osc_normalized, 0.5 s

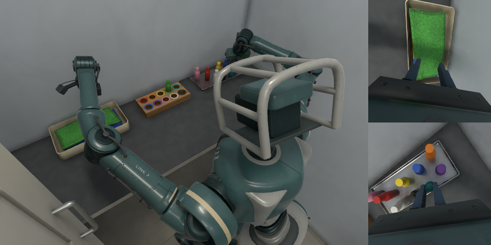R 459 -521 80, 30 -22 -93, -59 -81 0, 18. L 647 189 154, 23 14 -96, 91 -39 16, 44. Base. Camera -73 391 781, 47 -47 -75, -72 -69 -2

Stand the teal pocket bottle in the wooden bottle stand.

[0.002, 0.005, 0.092, 0.000, 0.000, 0.000, 0.78, 0.000, 0.000, 0.000, 0.000, 0.000, 0.000, 0.20, 0.000, 0.000, 0.000]
